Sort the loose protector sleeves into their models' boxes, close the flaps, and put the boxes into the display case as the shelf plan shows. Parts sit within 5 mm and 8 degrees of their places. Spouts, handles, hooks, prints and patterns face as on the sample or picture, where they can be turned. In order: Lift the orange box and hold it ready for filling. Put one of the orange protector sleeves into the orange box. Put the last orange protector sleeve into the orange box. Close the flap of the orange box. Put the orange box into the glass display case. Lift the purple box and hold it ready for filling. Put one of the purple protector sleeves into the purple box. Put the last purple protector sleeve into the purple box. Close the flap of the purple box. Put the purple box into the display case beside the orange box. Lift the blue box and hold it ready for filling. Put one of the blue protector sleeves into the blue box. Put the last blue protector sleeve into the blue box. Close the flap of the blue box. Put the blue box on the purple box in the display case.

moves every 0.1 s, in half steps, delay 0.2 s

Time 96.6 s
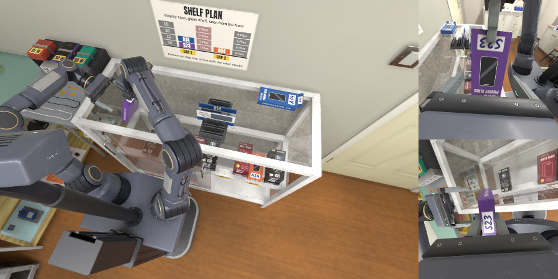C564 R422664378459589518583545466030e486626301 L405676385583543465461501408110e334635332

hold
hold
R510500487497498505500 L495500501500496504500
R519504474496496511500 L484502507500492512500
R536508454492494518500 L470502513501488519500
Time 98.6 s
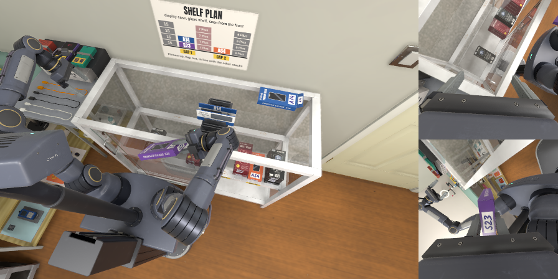C564 R474684328413547512529570435030e488627258 L351680410536593497524487404110e335636336

R581556443488532505500 L436510539498476531500
R579560444489532503500 L439510538498478531500
R579566444492534502500 L449508533500480528500
R577568447493532500500 L463506525500484521500
R573572445495534497500 L476504514499490513500
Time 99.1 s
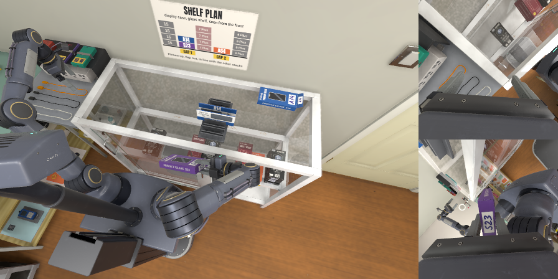C564 R493696315415543531506566425030e488626263 L335682420511599499545494411110e337640344

R569576448497534494500 L488502505500496507500
R566582446500532493500
R562586448502530492500 L499498497
R556590451504530489500
R548590454508528486500
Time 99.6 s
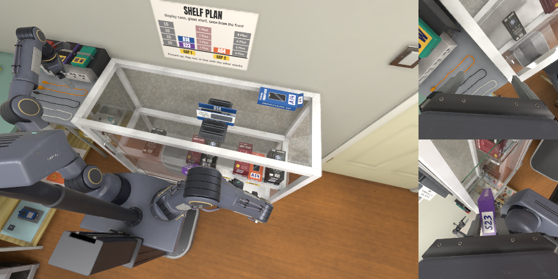C564 R513718301432545558482566427030e509633285 L329683424500600500552500415110e338641348

R539594456512526484500
R534598457514524483500
R526598462517522482500
R519600467519520479500
R512604472523518476500e569616448
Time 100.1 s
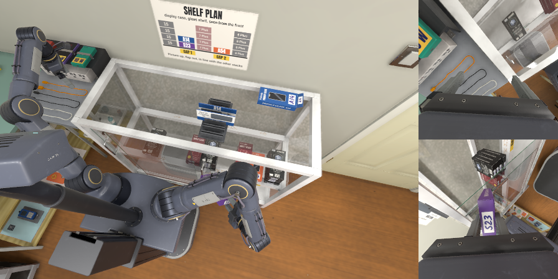C564 R524741290453546575475575438030e531651288 L329683424500600500552500415110e338641348

R504602477525516477500e557622441
R499606481525516477500e543626433
R496602486525514477500e526622427
R493604492526514478500e510620411
R492604498527516481500e495622409
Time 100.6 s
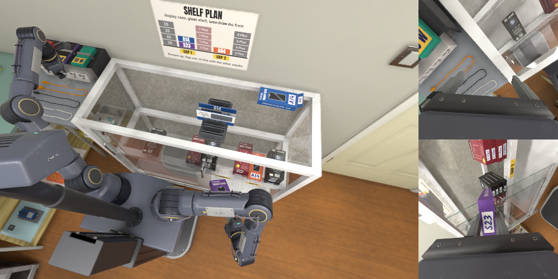C564 R527771283477534591484591462030e549689269 L329684424500600500552500415110e338642348

R489606503526518483500e484628424
R488604509525516484500e468626424
R489596515523516488500e457618434
R491594516522518490500e452620456
R494574515517516494500
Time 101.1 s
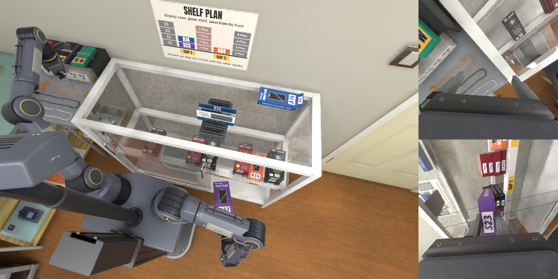C564 R525796284493514599495599485030e546716251 L329683424500600500552500415110e338642348

R496552511512512495500
R498528508
R499510502503502499500
L498498499
hold
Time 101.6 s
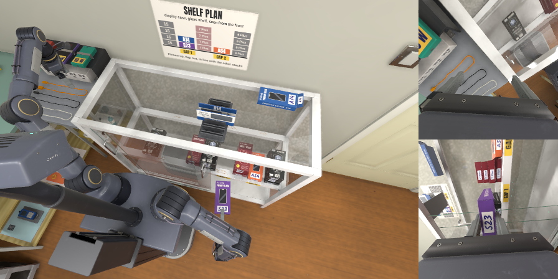C564 R523814287505500600500600500030e536739244 L329684424500600500552500415110e338641348

hold
R498498499
hold
hold
R497498501 L498500499
R496498502 L496500500
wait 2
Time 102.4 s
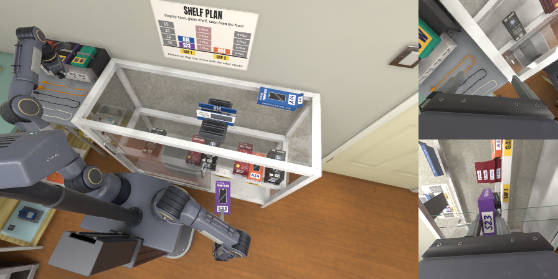C564 R523814287505500600500600500030e536739244 L329683424500600500552500415110e338641348

L499498497
hold
R498502503500502500500
R496508511500504500500
R492516526500508500500
R488524541500512500500
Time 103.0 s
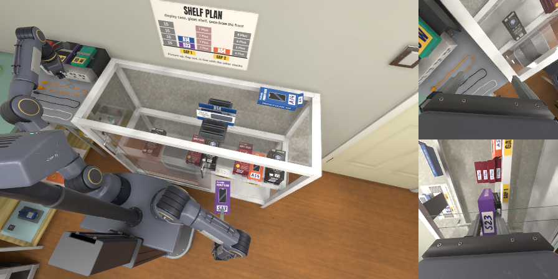C564 R523814288506500600500600500030e536739244 L329683424500600500552500415110e338641348

R485530554500516500500
R482534559500518500500
R488532560500516500500
R495526564500512500500
R503518571500506500500e504522537
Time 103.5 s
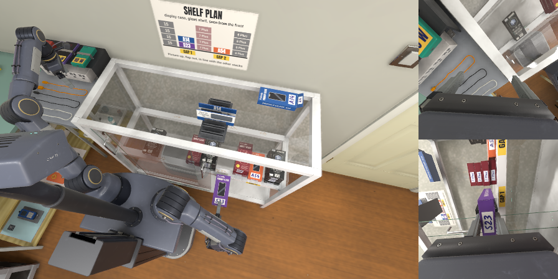C564 R519822301519500598500600500030e533747246 L329683424500600500552500415110e338641348

R511510578
R517506579
R518506577
R519506576
R517504570
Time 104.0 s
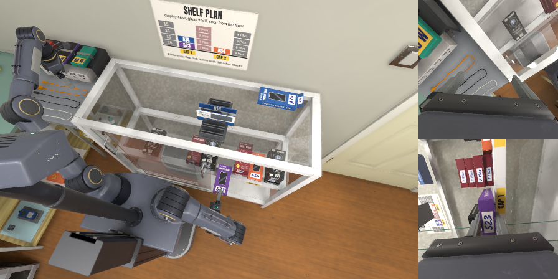C564 R522826322523500597500600500030e533752255 L329683424500600500552500415110e338642348

R517504563
R514504556
R510504543
R507504527
R504504514
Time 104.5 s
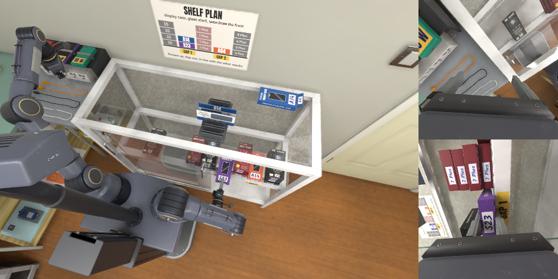C564 R526828339523500597500600500030e535754265 L329684424500600500552500415110e338642348

R501502505
R501500503500502500513
hold
hold
hold
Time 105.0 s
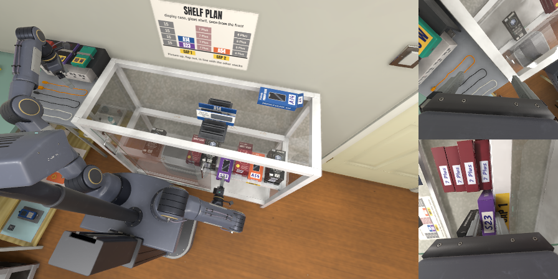C564 R527829342524500597500600500030e535756267 L329683424500600500552500415110e338642348

hold
hold
R500498493
R496498484
R493500473
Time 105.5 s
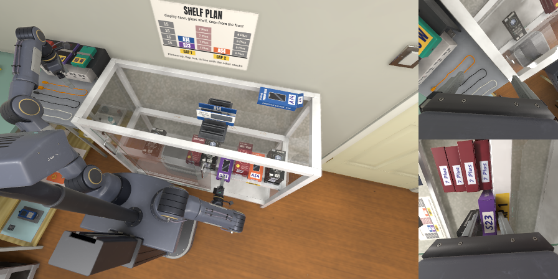C564 R527829342524500597500600500043e535756267 L329683424500600500552500415110e338642348

R491500460
R490500457
R492498465
R495498481
R498500492
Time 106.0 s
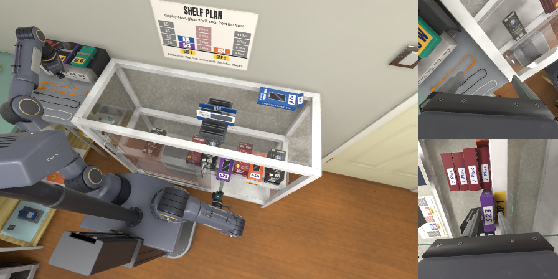C564 R525829334524500597500600500043e534755263 L329683424500600500552500415110e338642348

hold
hold
hold
R500488500
R500478500500498500500e513484505
R501470505
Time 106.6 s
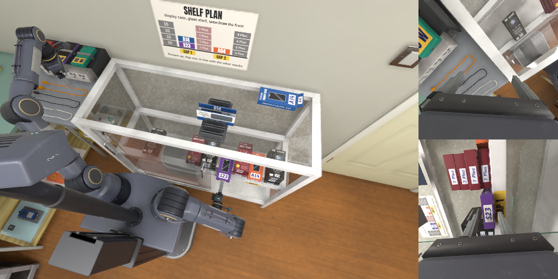C564 R525829332524500597500600500043e534755261 L329684424500600500552500415110e338642348

R503468515503498499500
R504476525
R507486532
R508494537
R507498539
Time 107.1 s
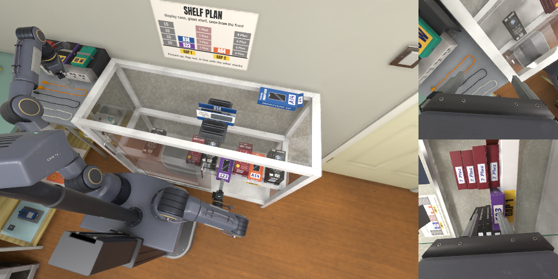C564 R525823336523499597500600501043e537750263 L329684424500600500552500415110e338642348

R506500538
R506500534
R506498526
R505498519
R503498511
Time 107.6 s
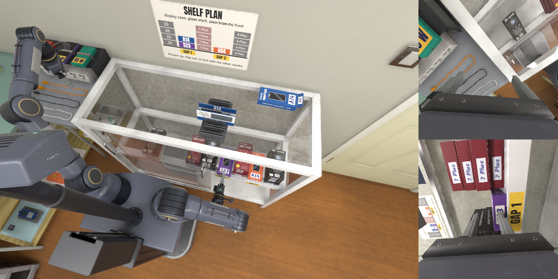C564 R527822346522499597500600501043e538751268 L329683424500600500552500415110e338642348

R501498503
R496496486
R494492471
R487486446498498499500
R480480426499496497500
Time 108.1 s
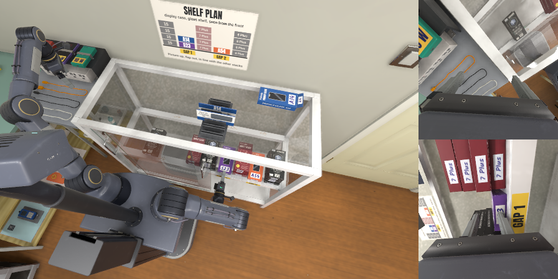C564 R528822348522499597500600501043e538751269 L329683424500600500552500415110e338642348

R474470425500492493500
R469460434499486486480
R465450452498480480500
R462444466498474476500e526446503
R460440473499472474500
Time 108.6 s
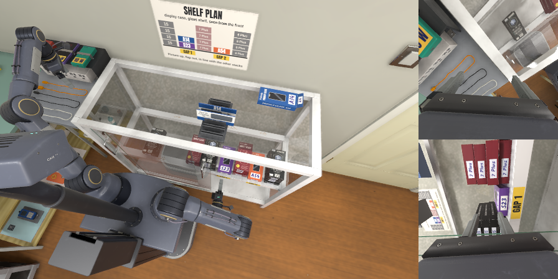C564 R522815331517500599506600499043e540744260 L329683424500600500552500415110e338642348

R459436474499470474500
R464432475498470476500
R466430476498470476500
R466426476499470474500
R467422477499470474500
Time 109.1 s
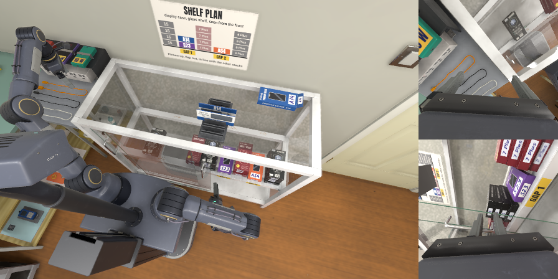C564 R512799324492502600528596501023e547726261 L329684424500600500552500415110e338642348

R472418477498470476500
R473414480500470477500
R473414482500470477500e496386535
R475408483500468477500
R477406487500468477500
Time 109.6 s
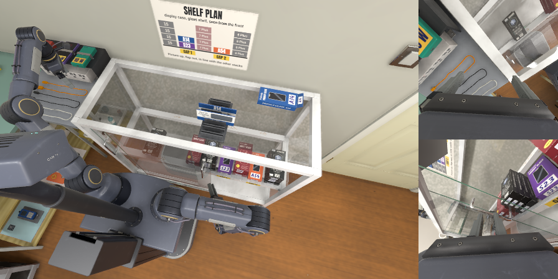C564 R503776317464510593550586510023e550693268 L329683424500600500552500415110e338642348

R478406490500468477500
R481402493501468478500
R484402500501470478500
R485402505501470478500
R485400510501468478500
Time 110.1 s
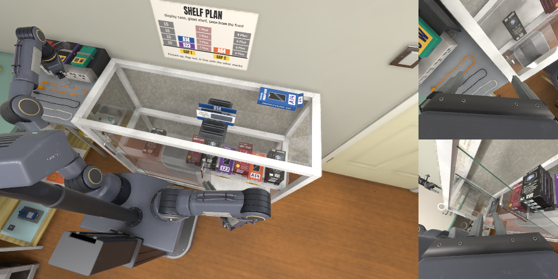C564 R498753315444520580562575524023e541664275 L329683424500600500552500415110e338641348

R488400516501468478500
R489402524501468478500
R488404532502468476500
R490406541504468477500
R490412550504470477500
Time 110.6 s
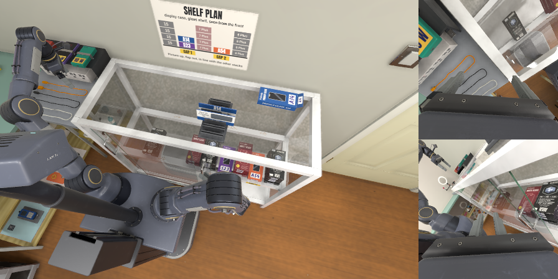C564 R494725320428535560567560545023e505630277 L329684424500600500552500415110e338641348

R489422556504472477500
R488426565505472475500
R485434570504472477500
R481442577505472475500
R481450581506472473500
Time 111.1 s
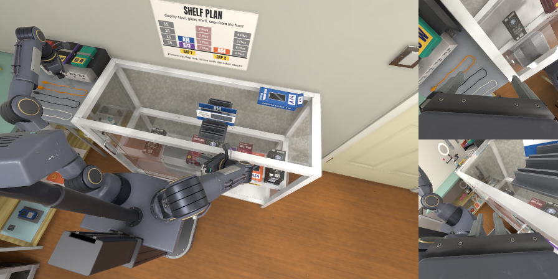C564 R491706333424550542564545562023e490625271 L328684424500600500552500415110e338641348

R478456582504474472500
R476462585504474472500
R472468588504474472500
R472474585504476472500
R469476581504478472500
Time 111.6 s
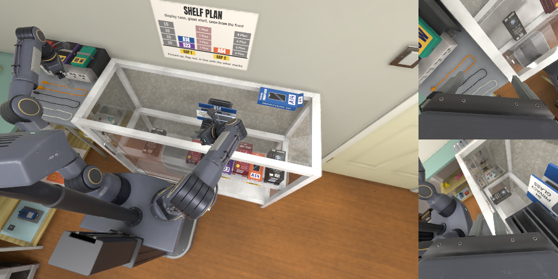C564 R486693355430567524554528579023e495626274 L329684424500600500552500415110e338641348

R466476582505476471500
R465480581504476470500
R466482579504478470500
R464482574504478470500
R462480570504478470500
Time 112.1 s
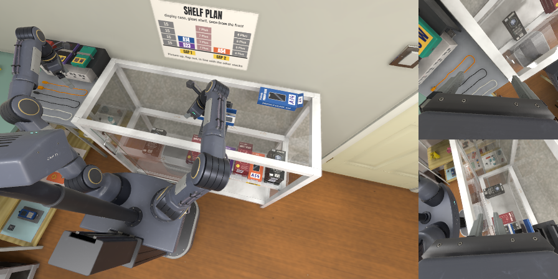C564 R477686378446584512540513591023e506631292 L329683424500600500552500415110e338641348

R463480564504480470500
R467482557503482471500
R477488540502486480500
R485492522500492488500
R496494507501496494500
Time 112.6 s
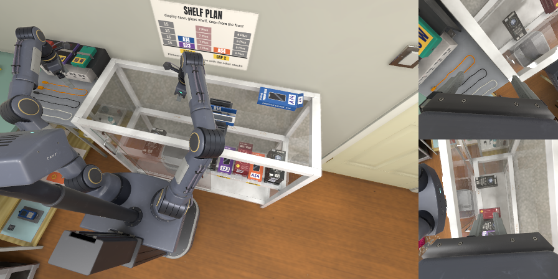C564 R468682396469595505524502597023e501637317 L328684424500600500552500415110e338641348

hold
hold
R501500498
hold
hold
